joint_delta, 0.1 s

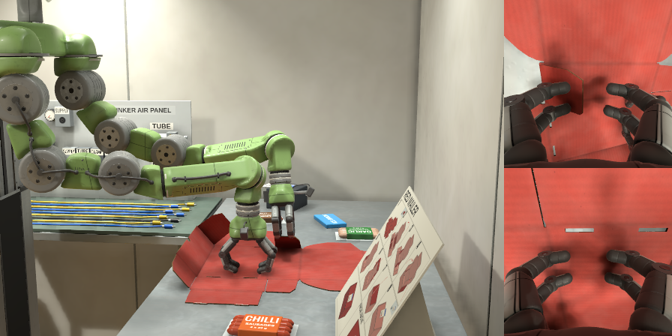R joints -14 14 58 22 142 115 -23, 582 -71 1, 0 0 -100, -100 2 0, 47, tips 19 -31 131, 18 32 130, -18 32 131, -18 -31 131. L joints -8 39 24 38 155 115 -120, 672 59 50, 9 -24 -97, -3 -97 24, 47, tips 18 31 130, 18 -31 131, -18 -33 133, -18 31 131. Torso joints 681. Base. Camera 702 -1568 531, -7 98 -17, 100 7 -1

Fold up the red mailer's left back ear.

R500496475506515469514499t500499501i500498505m500508506r500497501 L484510466495525446541501i500500500m500498500r500500500 T499 B500500500
